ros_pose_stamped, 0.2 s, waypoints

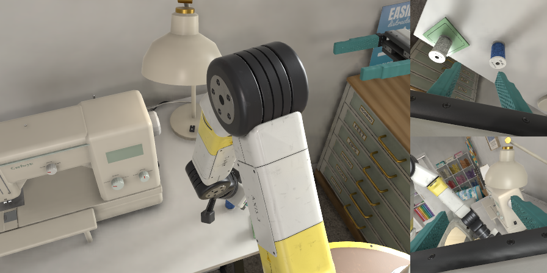R 497 -140 467, 14 99 -7, 96 -15 -23, 110. L 492 73 85, 25 -46 -85, 88 48 -1, 62. Camera -38 377 1002, 62 -23 -75, -34 -94 2
right_pose: {position: {x: 0.4966, y: -0.1398, z: 0.4671}, orientation: {x: -0.604, y: -0.412, z: -0.460, w: 0.503}}
right_gripper: {position: 0.1100}
left_pose: {position: {x: 0.4919, y: 0.0729, z: 0.0853}, orientation: {x: 0.489, y: 0.828, z: -0.142, w: 0.233}}
left_gripper: {position: 0.0619}

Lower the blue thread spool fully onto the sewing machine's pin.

right_pose: {position: {x: 0.4964, y: -0.1393, z: 0.4673}, orientation: {x: -0.604, y: -0.413, z: -0.461, w: 0.503}}
left_pose: {position: {x: 0.5036, y: 0.0826, z: 0.0838}, orientation: {x: 0.431, y: 0.860, z: -0.122, w: 0.245}}
